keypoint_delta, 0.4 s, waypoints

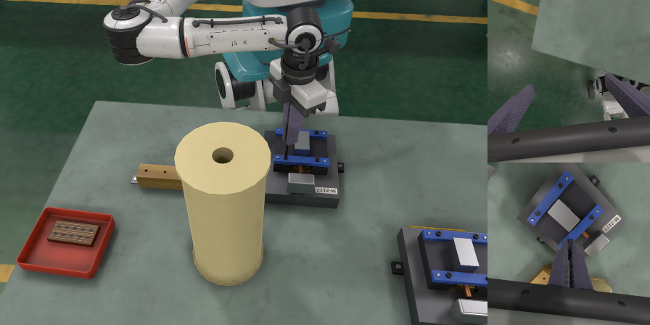R 102 645 622, 0 100 0, 49 0 -87, 4. L 606 496 810, 0 100 0, -94 0 -34, 128. Base. Camera 790, 0 76 65, 100 0 0

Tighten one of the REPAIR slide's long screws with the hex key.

R500502498510500499492500502 L500501500 B500500500
